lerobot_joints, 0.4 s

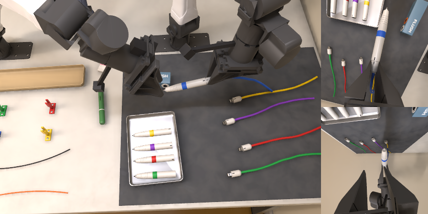R joints 58 36 58 33 69 -28, 334 228 182, 8 82 -57, -98 -3 -18, 42. L joints -29 -3 101 81 79 64, 305 357 159, 10 -16 -98, -99 -7 -9, 15. Camera 672 244 758, -44 -2 -90, 3 100 -4
{"right_j1.pos": 58.5, "right_j2.pos": 36.4, "right_j3.pos": 57.9, "right_j4.pos": 33.0, "right_j5.pos": 68.8, "right_j6.pos": -27.7, "right_grip.pos": 55, "left_j1.pos": -29.4, "left_j2.pos": -2.6, "left_j3.pos": 100.9, "left_j4.pos": 81.5, "left_j5.pos": 79.2, "left_j6.pos": 64.1, "left_grip.pos": 20}

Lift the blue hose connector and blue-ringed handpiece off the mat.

{"right_j1.pos": 59.3, "right_j2.pos": 35.2, "right_j3.pos": 59.5, "right_j4.pos": 29.6, "right_j5.pos": 69.6, "right_j6.pos": -27.0, "right_grip.pos": 55, "left_j1.pos": -23.4, "left_j2.pos": 0.2, "left_j3.pos": 93.2, "left_j4.pos": 83.6, "left_j5.pos": 81.5, "left_j6.pos": 69.3, "left_grip.pos": 6}
